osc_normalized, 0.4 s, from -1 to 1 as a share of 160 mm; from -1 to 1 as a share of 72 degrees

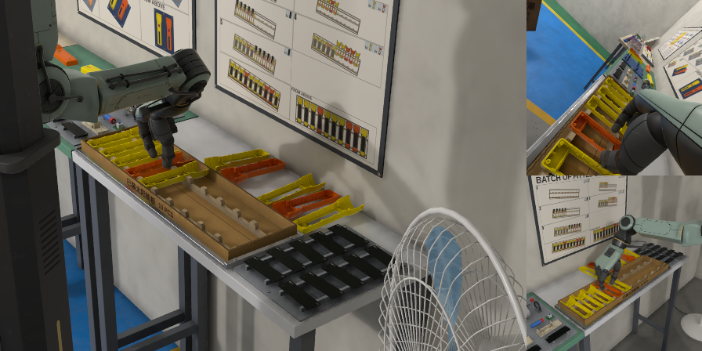R 443 -20 44, 9 -5 -99, 53 85 0, 22, tips 20 28 148, 20 85 150, 8 54 76, -13 52 67. Base. Camera -1048 -807 870, 83 31 -46, 36 -93 2

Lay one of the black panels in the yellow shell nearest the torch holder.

[-0.164, -0.210, 0.177, 0.005, -0.001, -0.111, 0.61, -0.005, -0.008, 0.000, 0.000, 0.000, 0.000, 0.000, -0.007, 0.064, 0.000, -0.016, 0.058, 0.000, 0.000, 0.000]
